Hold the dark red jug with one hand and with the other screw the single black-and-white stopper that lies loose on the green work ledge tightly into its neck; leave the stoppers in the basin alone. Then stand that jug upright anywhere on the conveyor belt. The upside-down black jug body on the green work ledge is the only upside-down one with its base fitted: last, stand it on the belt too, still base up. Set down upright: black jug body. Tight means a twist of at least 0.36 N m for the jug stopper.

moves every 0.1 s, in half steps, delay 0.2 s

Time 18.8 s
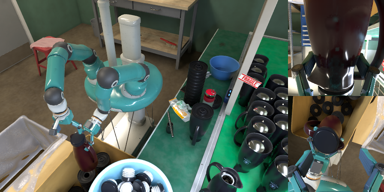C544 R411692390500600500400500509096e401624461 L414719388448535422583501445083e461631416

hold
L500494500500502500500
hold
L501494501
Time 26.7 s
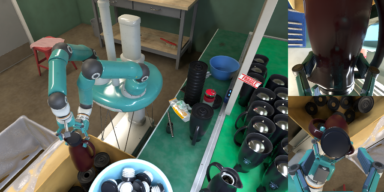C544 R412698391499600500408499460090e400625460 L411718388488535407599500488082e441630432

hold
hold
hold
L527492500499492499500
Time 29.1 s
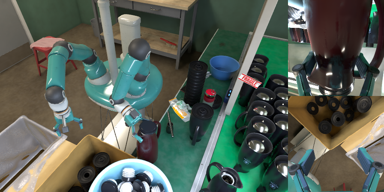C544 R412691391500600500408500460090e401623462 L507691384568535435569499572082e496606431

L607498485500488500500
L607498485500490500500
L607498485500492500500
L604498485500494500500
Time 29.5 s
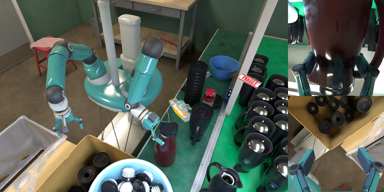C544 R412691391500600500408500460090e401623462 L533692380575535443561499579082e513606434

L604500482500496500500
L605500479
L605500477
L605500474
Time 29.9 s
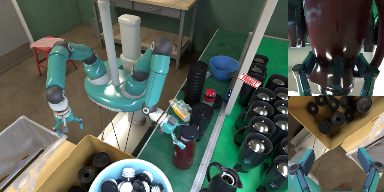C544 R412691391500600500408500460090e401623462 L556693376577535446558499581082e523608437

L602502471
L601502466501502499500
L599502461501504499500
L593500457500506500500
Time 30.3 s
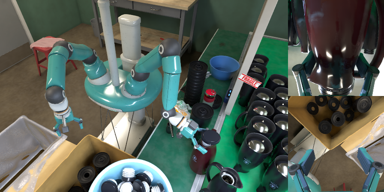C544 R412691391500600500408500460090e401623462 L578694370577535446558498581082e531611437

L582502457499508501500
L563510466
L544516474500504500500
L524520484500504500500
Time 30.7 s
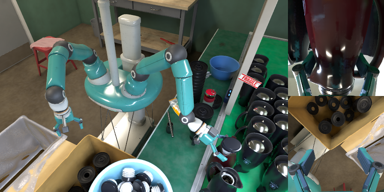C544 R412691391500600500408500460090e401623462 L594696362574535443561499579082e536616435

L509518492
L501510499
hold
hold
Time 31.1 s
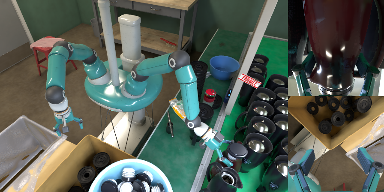C544 R412691391499600500408500460090e401623462 L599701359574534442562499578082e540622432

L500500500500500500514
hold
hold
hold
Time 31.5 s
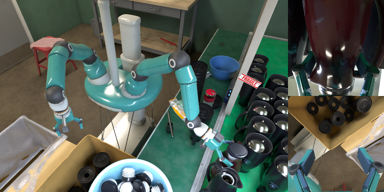C544 R412691391500600500408500460090e401623462 L599701359574534442562499578088e540622432

L499498501
hold
L488492511
L466482528
L443470545
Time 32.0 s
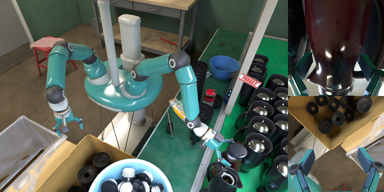C544 R412691391499600500408500460090e401623462 L599701359574534442563499578096e539621432

L429466558501500501500
L423478563504496507460
L421498565506492513460
L437508550506492513460
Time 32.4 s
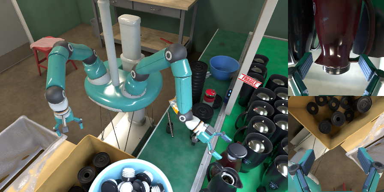C544 R412691391499600500408500460090e401623462 L588696367573535441563499578096e535614437

L469506525505496509500
L493502507501498504460
L501500501501500501460
L501498501500500500466
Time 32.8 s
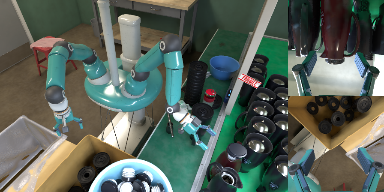C544 R412691391499600500408500460090e401623462 L576696377573543446560501580076e530608442

hold
hold
hold
L469520525505494512500
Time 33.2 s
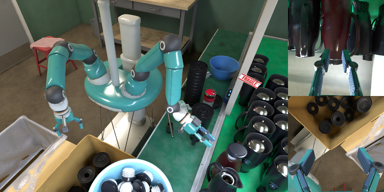C544 R412691391500600500408500460090e401623462 L576697378572543446559501581027e530608442

L437542550511490522500
L424550559514488528500
L430554562515486529500
L445556568517484528500
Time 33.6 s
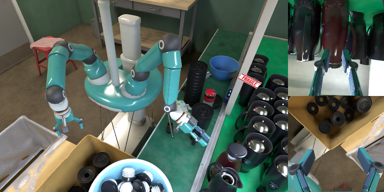C544 R412691391499600500408500460090e401623462 L569701383571550450556503583027e529607443

L465556572518482527500
L490550567518484524500
L512540556514486519500
L514522533509490510500
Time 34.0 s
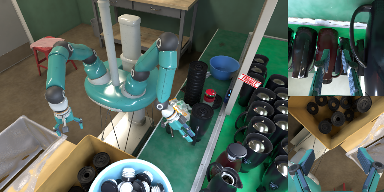C544 R412691391500600500408500460090e401623462 L557715398562571467545502590027e527606443

L505506512
hold
L500498500
L504502499
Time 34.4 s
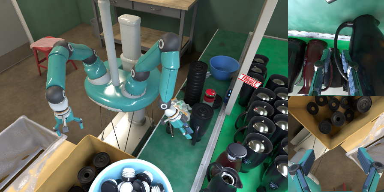C544 R412691391499600500408500460090e401623462 L559719404559576475540500592027e529607443

L516516494
L526530490
L531536486
L529534488
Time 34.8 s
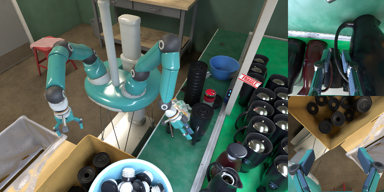C544 R412691391500600500408500460090e401623462 L561721403559576475539500592027e531610440

L523528490
L519520494
L510510496
hold
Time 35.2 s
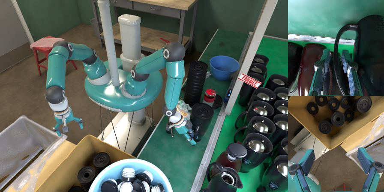C544 R412691391500600500408500460090e401623462 L567729400559576475539500592027e535615435

hold
L500498503500500500473
hold
hold
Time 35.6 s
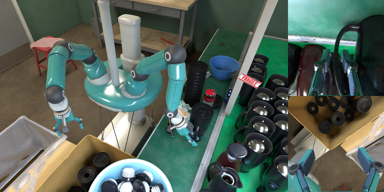C544 R412691391500600500408500460090e401623462 L568730400559576475539500592027e535616435

hold
L500496500
hold
L501490501
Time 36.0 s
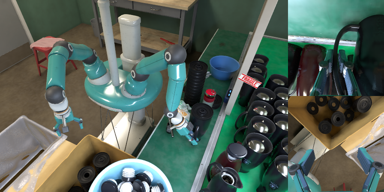C544 R412691391499600500408500460090e401623462 L568730400559576474539500592013e535616435

L500466500
L500444500
L499452501
L500478503
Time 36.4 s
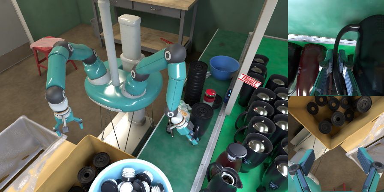C544 R412691391499600500408500460090e401623462 L568728400559577474539501592012e535614437

hold
hold
L516496494501508499500
L535498482501518499500
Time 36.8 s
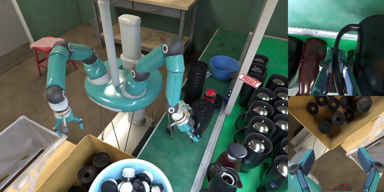C544 R412691391499600500408500460090e401623462 L568722400559577474539501592012e532610441

L553500472501526499500
L560500468500530497500
L566498466500532497500
L569498463500532497500
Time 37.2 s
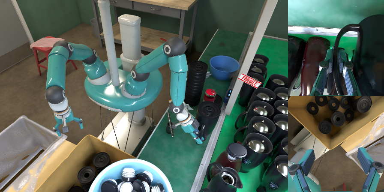C544 R412691391499600500408500460090e401623462 L574723396555577467550501587012e535611442

L567498462500530497500
L562502464500526497500
L547510474502520496500
L534520484502512496500
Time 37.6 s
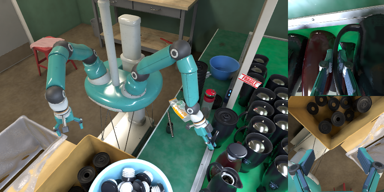C544 R412691391500600500408500460090e401623462 L590724387544576453571502571012e544617442

L516522491503506497500
L507518496
L503506500500500497500
hold
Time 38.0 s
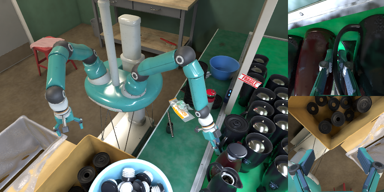C544 R412691391499600500408500460090e401623462 L596729383541577450576501565012e547622440

hold
hold
L501500501500502500515
hold
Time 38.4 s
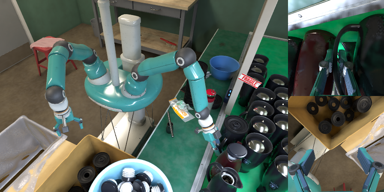C544 R412691391499600500408500460090e401623462 L596730383541576450576501565012e548623440

hold
hold
hold
hold
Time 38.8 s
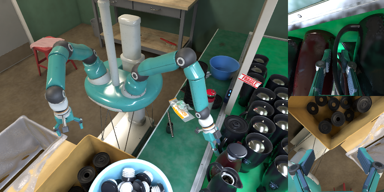C544 R412691391499600500408500460090e401623462 L596730383541576450577501564027e548623440

L494486511
L482462524
L460448533501502501500
L433450533504506504500
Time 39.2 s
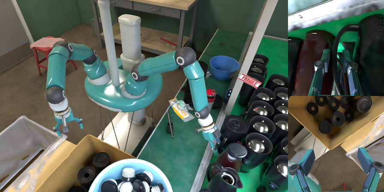C544 R412691391499600500408500460090e401623462 L595728385541576450577501564027e548623440

L412466527508512509500
L399484522512516513500
L401496518513516515540
L411500517512516513540
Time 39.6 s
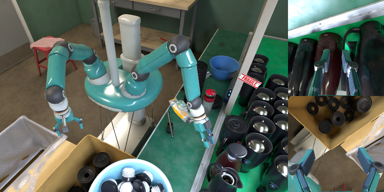C544 R412691391499600500408500460090e401623462 L580720391535580451580502559027e540611447

L437500513508512509540
L470500505504506504535
hold
hold
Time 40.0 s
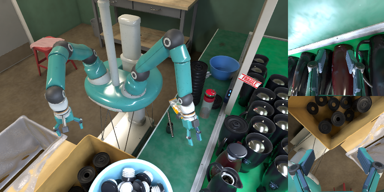C544 R412691391499600500408500460090e401623462 L564720394524585454585504552053e534606450

hold
hold
hold
hold
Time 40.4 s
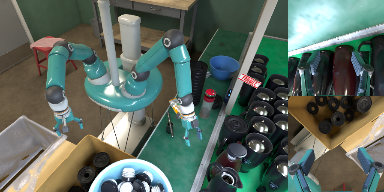C544 R412691391500600500408500460090e401623462 L564720394523586454586504552070e534606450

hold
hold
hold
hold
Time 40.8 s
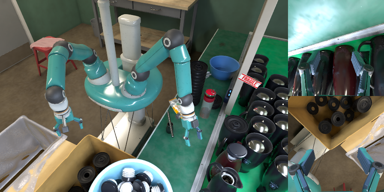C544 R412691391500600500408500460090e401623462 L564720394523586454586504552070e534606450

hold
hold
hold
hold
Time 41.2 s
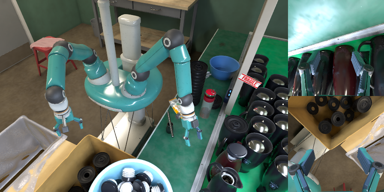C544 R412691391499600500408500460090e401623462 L564720394523586454586504552070e534606450

done
